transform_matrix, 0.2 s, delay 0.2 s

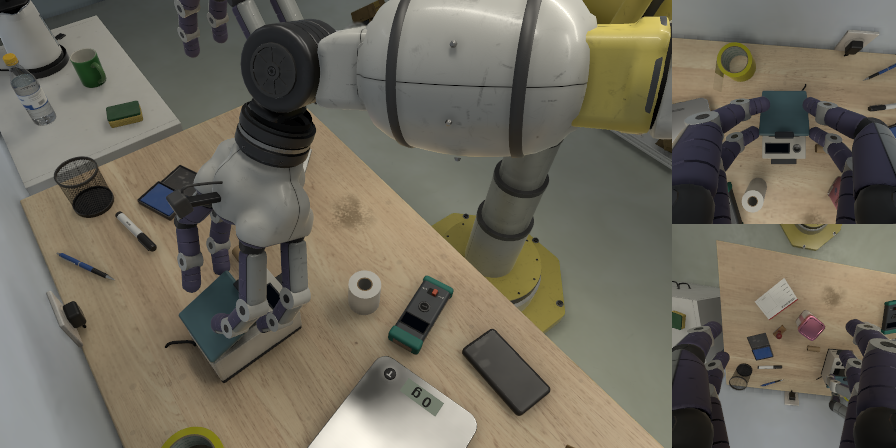R 728 0 263, 0 0 -100, -34 94 0, 202, tips 29 -117 235, 29 116 235, -29 116 235, -29 -116 235. L 887 302 131, 42 10 -90, 23 -97 0, 52, tips 29 43 232, 29 -35 231, -29 -57 235, -29 59 235. Camera 897 695 742, -26 -57 -78, -90 43 -1
right matrix: -0.942 -0.335 0.000 0.728 -0.335 0.942 0.000 0.000 0.000 0.000 -1.000 0.263; gripper: 0.202; thumb: 0.029 -0.117 0.235; index: 0.029 0.116 0.235; middle: -0.029 0.116 0.235; ring: -0.029 -0.116 0.235
left matrix: 0.879 0.228 0.420 0.887 0.206 -0.974 0.098 0.302 0.431 0.000 -0.902 0.131; gripper: 0.052; thumb: 0.029 0.043 0.232; index: 0.029 -0.035 0.231; middle: -0.029 -0.057 0.235; ring: -0.029 0.059 0.235

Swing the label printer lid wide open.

right matrix: -0.942 -0.335 0.000 0.729 -0.335 0.942 0.000 0.000 0.000 0.000 -1.000 0.262
left matrix: 0.849 0.232 0.475 0.926 0.202 -0.973 0.115 0.312 0.488 -0.001 -0.873 0.176; gripper: 0.077; thumb: 0.029 0.052 0.234; index: 0.029 -0.051 0.235; middle: -0.029 -0.047 0.234; ring: -0.029 0.045 0.233
